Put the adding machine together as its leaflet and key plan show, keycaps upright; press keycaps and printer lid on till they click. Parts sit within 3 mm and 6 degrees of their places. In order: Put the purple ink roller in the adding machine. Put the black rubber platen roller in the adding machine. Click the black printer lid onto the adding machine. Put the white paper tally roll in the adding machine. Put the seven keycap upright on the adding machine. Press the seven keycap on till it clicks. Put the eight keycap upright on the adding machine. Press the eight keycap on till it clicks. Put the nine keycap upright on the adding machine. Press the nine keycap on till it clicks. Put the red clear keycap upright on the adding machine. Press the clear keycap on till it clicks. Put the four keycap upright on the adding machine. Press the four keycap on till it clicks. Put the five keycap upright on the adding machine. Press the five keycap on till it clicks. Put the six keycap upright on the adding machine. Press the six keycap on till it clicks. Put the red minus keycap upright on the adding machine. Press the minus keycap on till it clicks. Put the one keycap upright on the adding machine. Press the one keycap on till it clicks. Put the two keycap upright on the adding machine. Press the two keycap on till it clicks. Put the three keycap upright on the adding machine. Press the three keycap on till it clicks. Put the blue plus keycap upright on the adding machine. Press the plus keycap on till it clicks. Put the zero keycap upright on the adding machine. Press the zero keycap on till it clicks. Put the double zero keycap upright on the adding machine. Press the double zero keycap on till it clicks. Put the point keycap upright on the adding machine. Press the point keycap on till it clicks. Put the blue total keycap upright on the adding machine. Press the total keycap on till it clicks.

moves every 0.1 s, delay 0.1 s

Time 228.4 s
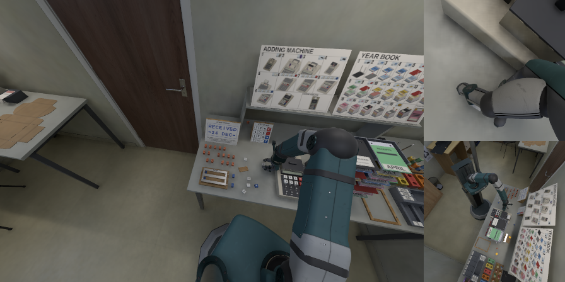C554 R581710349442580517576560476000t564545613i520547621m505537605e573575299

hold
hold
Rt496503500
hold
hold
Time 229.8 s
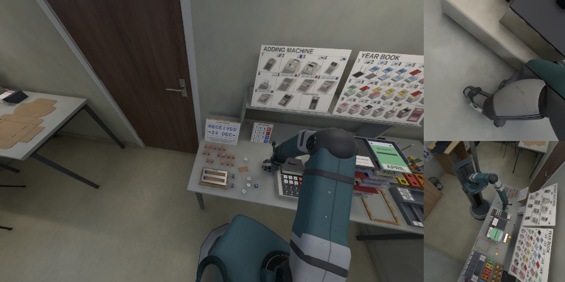C554 R581711349442580518576560476000t554549615i520547621m505537605e574576300

Rt497501501
Rt498501501
R500498500
R500489500
R501479498
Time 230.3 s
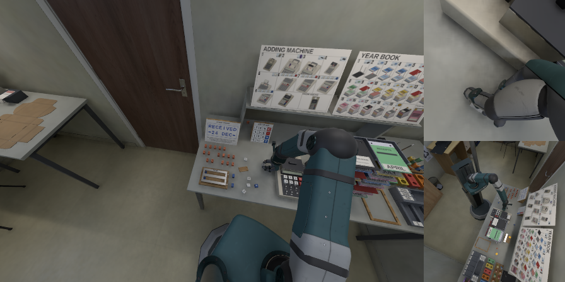C554 R581710349442580518576560476000t553549616i520547621m505537605e573576300

R505472490502498499500
R511470479504497498500
R518473465506498498500
R523477455507499497500
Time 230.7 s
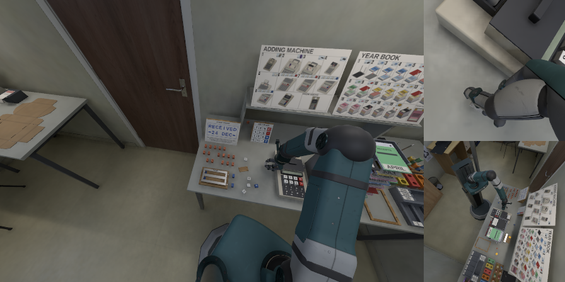C554 R584699343443580520578560480000t553549616i520548621m505537605e574563290

R526483449507501496500
R527488448507502495500
R526494450506503495500
R524499454505502495500
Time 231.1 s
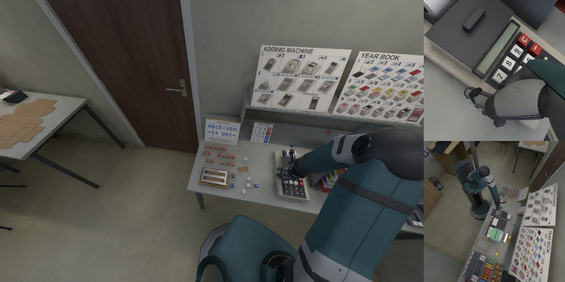C554 R595692323449581529581556485000t553549616i520548621m505537605e579552277

R519507464503501495500
R514514475502499496500
R508517486
R504514494
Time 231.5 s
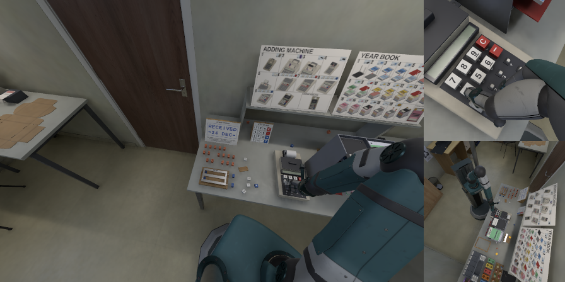C554 R601696310454583533585552487000t553549616i520548621m505537605e586554275

R501508498
hold
hold
hold
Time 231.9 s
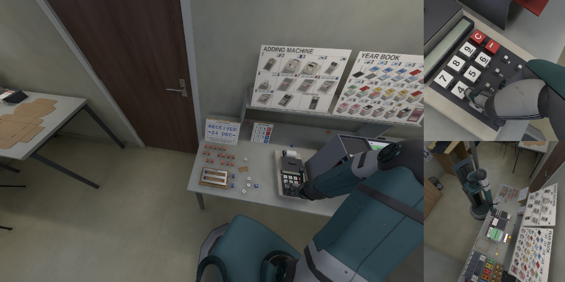C554 R602699309455583533585552487000t553549616i520548621m505537605e587555276

R500501500500498499500
R500501500500496499500
R500502500
R500502501
R501502501
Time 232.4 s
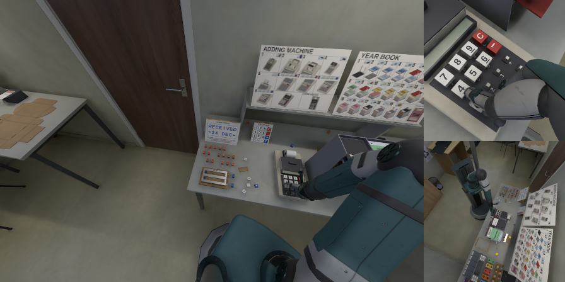C554 R602699309454583531586551490000t553549616i520548621m505537605e587556276

R501501501
R501501501
R501501501
hold
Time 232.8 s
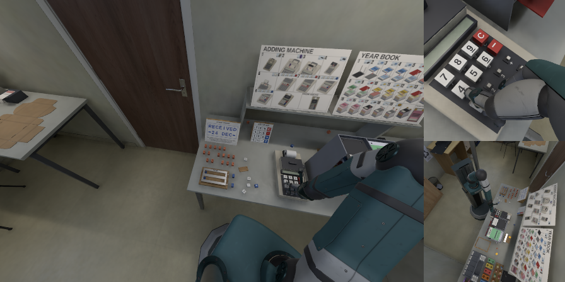C554 R602700310454583531586551490000t553549616i520548621m505537605e587556276

R500501500
hold
hold
Rt501497501
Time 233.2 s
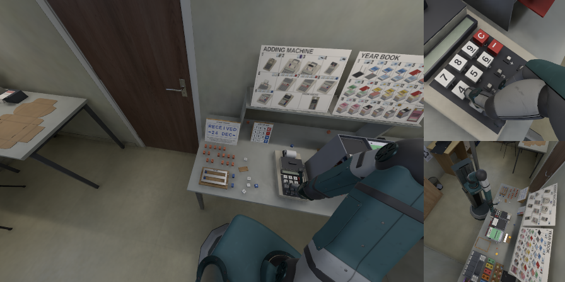C554 R602700310454583531586551490000t553549616i520547621m505537605e587557277

hold
hold
Rt501497501
Rt501499500
